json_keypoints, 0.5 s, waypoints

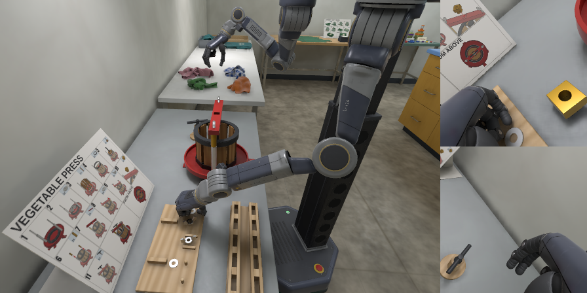R 340 -461 363, 0 0 -100, 99 12 0, 46, tips 15 16 124, 24 77 125, 7 77 125, -10 40 66, -22 39 60. L 528 141 7, -6 -10 -99, -87 50 0, 20, tips 16 -22 106, 17 -71 108, 6 -44 74, -10 -40 66, -22 -39 59. Base. Camera 548 718 666, -17 -82 -55, -98 19 1
{"right": {"points": [340.4, -460.8, 482.6, 307.7, -464.5, 362.6, 373.2, -456.6, 362.6], "thumb": [15.2, 16.3, 124.0], "index": [23.5, 77.3, 125.3], "middle": [6.6, 77.2, 125.0], "ring": [-9.9, 40.4, 66.0], "little": [-21.6, 38.7, 59.7]}, "left": {"points": [535.2, 153.9, 126.6, 510.1, 151.2, 7.6, 545.0, 131.3, 7.4], "thumb": [16.5, -22.1, 106.3], "index": [17.0, -71.1, 107.8], "middle": [6.0, -43.6, 74.0], "ring": [-10.0, -40.0, 66.3], "little": [-21.5, -39.1, 59.3]}, "base": [0.0, 0.0, 0.000]}

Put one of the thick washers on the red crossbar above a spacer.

{"right": {"points": [340.5, -461.4, 482.3, 307.8, -465.1, 362.3, 373.2, -457.2, 362.3], "thumb": [15.3, 15.6, 124.0], "index": [24.4, 77.4, 125.2], "middle": [6.5, 77.2, 125.0], "ring": [-10.0, 40.4, 65.6], "little": [-21.4, 38.6, 59.7]}, "left": {"points": [535.0, 153.3, 125.4, 513.7, 148.5, 6.3, 541.3, 133.1, 6.2], "thumb": [17.5, -27.1, 106.3], "index": [17.7, -62.6, 107.9], "middle": [6.0, -43.8, 73.9], "ring": [-10.1, -40.2, 65.8], "little": [-21.3, -39.1, 59.2]}, "base": [-0.1, -0.3, 0.000]}
